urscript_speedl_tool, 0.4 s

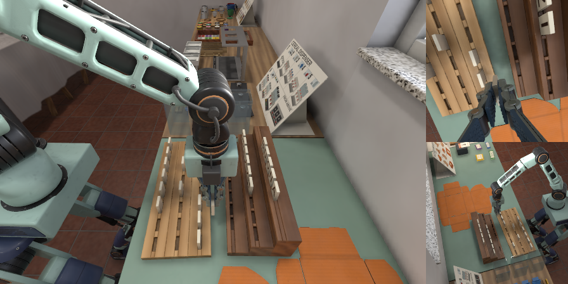R -8 436 260, 0 100 0, 100 0 1, 7. Base. Camera 580, -1 69 73, 100 2 0

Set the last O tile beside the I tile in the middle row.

speedl(in_tool([0.071, 0.189, 0.008, 0.00, -0.01, 0.05]), a=5)
rq_move(255)
set_base([0.000, 0.000, 0.000])
